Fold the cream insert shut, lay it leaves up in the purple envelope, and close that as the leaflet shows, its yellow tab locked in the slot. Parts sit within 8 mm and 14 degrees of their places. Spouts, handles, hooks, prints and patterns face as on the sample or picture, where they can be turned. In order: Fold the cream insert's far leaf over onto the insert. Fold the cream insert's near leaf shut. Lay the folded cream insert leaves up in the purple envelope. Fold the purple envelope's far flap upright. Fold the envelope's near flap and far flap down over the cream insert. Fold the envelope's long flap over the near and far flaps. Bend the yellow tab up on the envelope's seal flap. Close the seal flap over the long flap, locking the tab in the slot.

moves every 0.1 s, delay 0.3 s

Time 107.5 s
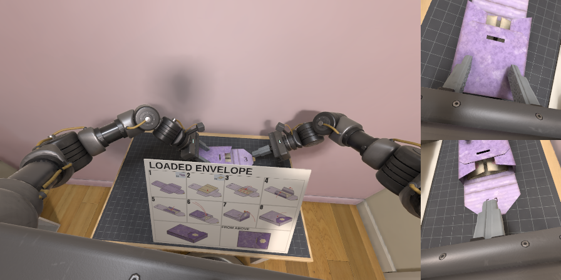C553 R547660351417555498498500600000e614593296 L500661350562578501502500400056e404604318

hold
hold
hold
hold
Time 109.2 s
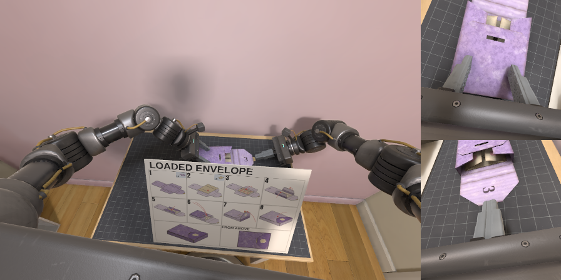C553 R549665351413549498498500600000e610594297 L500661350563578501502500400056e404604318

R494502501e501500500
R495501501e501499500
Re502499500
R496499500
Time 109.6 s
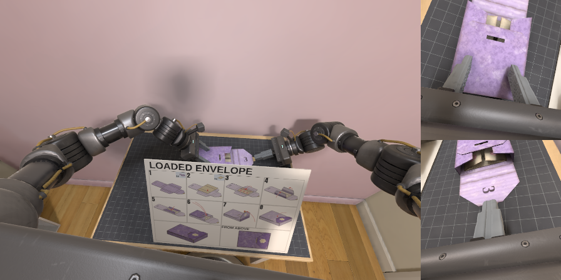C553 R548666352413549498498500600000e610594297 L500661350562578502502500400056e404604318

hold
R496497500
R496497500
R495497500
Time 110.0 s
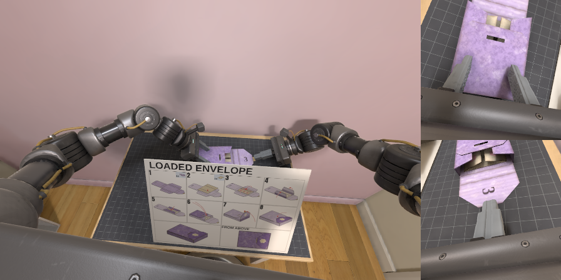C553 R548666351413549498498500600000e611593297 L500661350562578501502500400056e404604318

R496498500
R498498501
R502499501
R504502501
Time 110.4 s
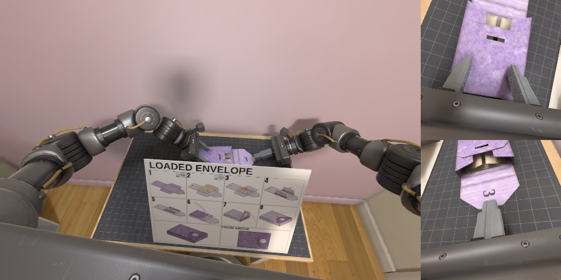C553 R548665351413549499498500600000e612592297 L500661350562578501502500400056e404604318

R505504501
R502505501e500498501
R500504500e500498501
R497502500e501498500
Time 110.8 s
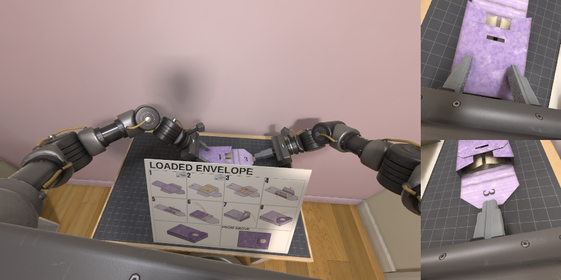C553 R548664351413549498498500600000e613592297 L500661350563578501502500400056e405604318

R496499500
R495497500
R494497500
R493499500
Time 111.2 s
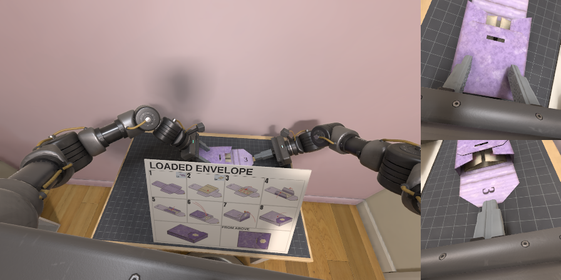C553 R548666351413549498498500600000e612592297 L500661350563578501502500400056e404604318

R493502500
R492503500
R492505500
R492505500
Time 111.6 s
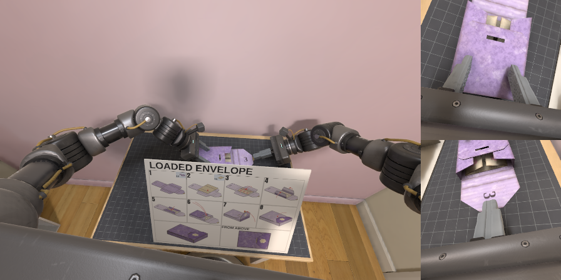C553 R547664352413549499498499600000e613591297 L500661351562578501502500400056e404604318

R494503501
R496501501
R497501501
hold
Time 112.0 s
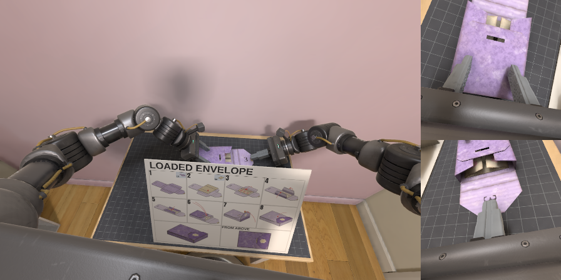C553 R544665351413549498498500600000e612592297 L500661350563578501502500400056e404604318

hold
R501497500
R503493500
R511490501
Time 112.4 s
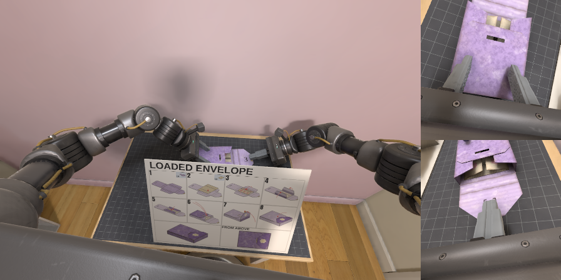C553 R543665352413548498498500600000e612592298 L500661350563578501502500400056e405604318

R517492501
R516498501
R509504501
hold
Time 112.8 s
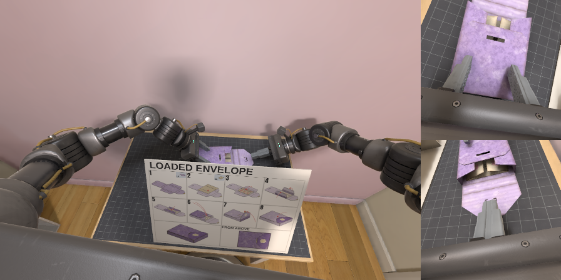C553 R546663351413549499498500600000e614591297 L500661350563578501502500400056e405604318

R501502501
hold
hold
hold
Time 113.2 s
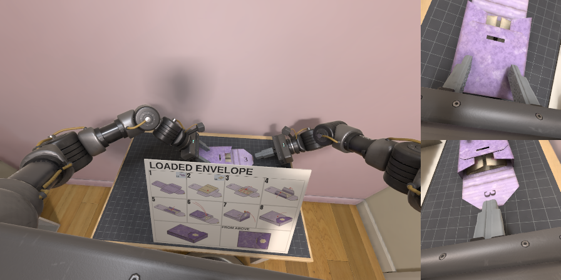C553 R549663351413549498498500600000e615590297 L500661350563578501502500400056e404604318

R497503501
R494506500
R493508500
R495508500
R498506501
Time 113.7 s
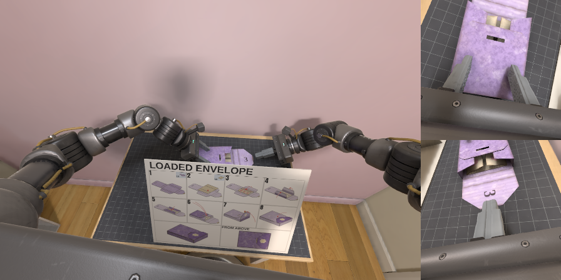C553 R549663352413549498498500600000e614590297 L500661350562578501502500400056e404604318

R499505500
R497503500
R495503500
R493503500
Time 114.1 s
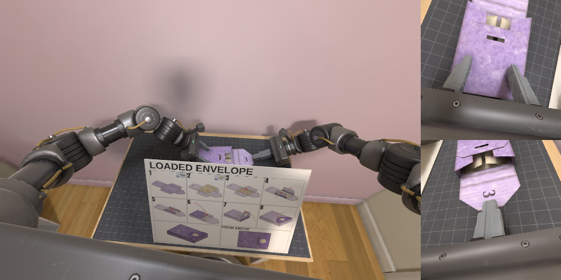C553 R547666351413549498498500600000e612592297 L500661350563578501502500400056e404604318

R492502500
hold
R494501500
R497500500
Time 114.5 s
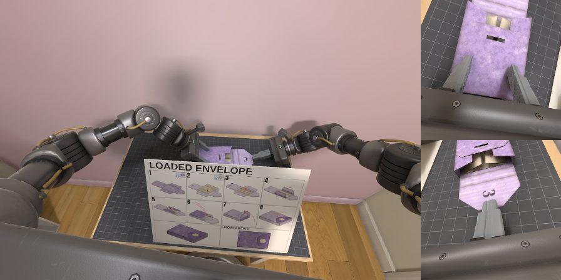C552 R546666352413549499498500600000e612592298 L500661351562578502502500400056e404604318

R497499500
R496496501
R496492501
R495490501500500499500
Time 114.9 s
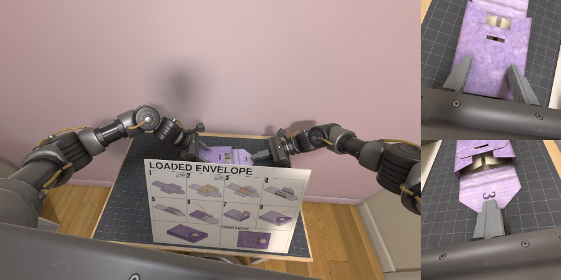C553 R545666351413549498498500600000e612592297 L500661350562578501502500400056e404604318

R495489500500500498500
R493487500500500496500
R490486500500500494500
R488486500500500492500
